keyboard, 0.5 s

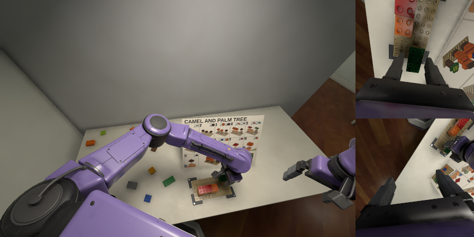R 394 451 115, 0 100 0, -81 0 59, 94. L 235 699 217, 0 100 0, -17 0 98, 49. Base. Camera 1537, 0 76 65, 100 0 0

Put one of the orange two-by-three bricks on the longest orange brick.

L> a19 r32 s7 q2 j2
